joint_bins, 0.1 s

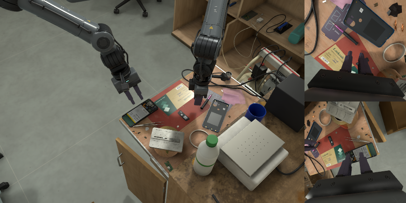R joints 108 4 -128 95 -35 0 -7, 512 61 878, 24 29 -93, 19 -95 -24, 26. L joints 89 42 -111 80 -68 3 19, 544 317 815, 1 0 -100, 94 -33 1, 21. Torso joints 374. Camera 1137 -33 1696, -58 15 -80, 26 97 -1

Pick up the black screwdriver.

129 129 128 129 134 127 115 72 127 132 130 130 126 126 139 58 128
